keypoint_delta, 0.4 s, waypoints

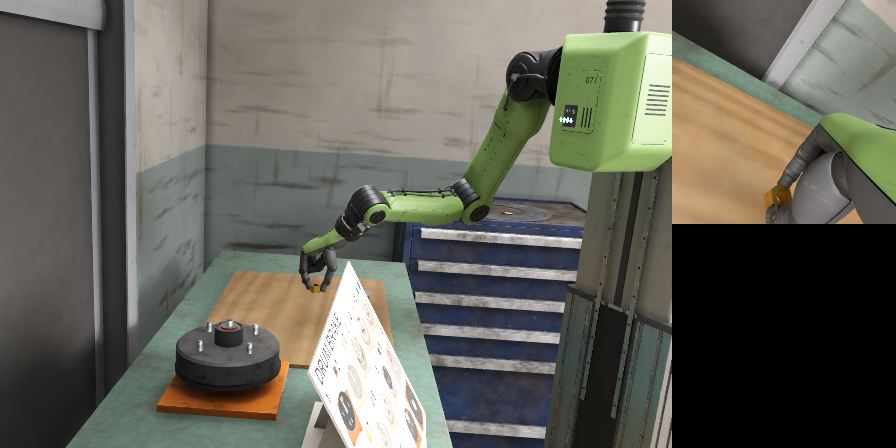R -16 455 1363, -1 100 3, -96 -1 28, 7, tips 15 31 124, 15 63 125, 7 44 63, -10 42 57. Base. Camera 1380, 1 22 97, 100 -6 0

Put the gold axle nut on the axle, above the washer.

R435452434505498500518500494t501517495i502484495m500501500r500501499 B500500500
